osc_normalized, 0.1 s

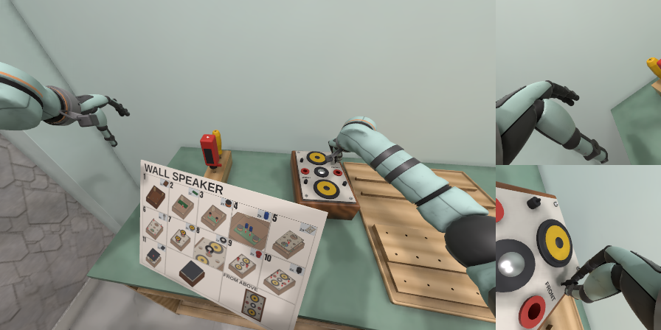R 738 -222 107, 10 -35 -93, 97 25 1, 1, tips 13 30 105, 13 50 106, 6 37 56. L 540 397 317, 34 6 -94, -92 -18 -35, 81, tips 13 8 104, 18 -86 105, 3 -87 105. Base. Head 9 29. Camera 205 15 525, 73 13 -67, 15 -99 -3

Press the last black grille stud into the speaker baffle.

[-0.004, -0.002, -0.017, 0.000, 0.000, 0.000, 1.00, 0.000, 0.000, 0.000, 0.000, 0.000, 0.000, 0.000, 0.000, 0.000, 0.000, 0.000, 0.000, 0.000, 0.000, 0.000, -1.00, 0.000, 0.000, 0.000, 0.000, 0.000, 0.000, 0.000, 0.000, 0.000, 0.000, 0.000, 0.000, 0.000, 0.000]
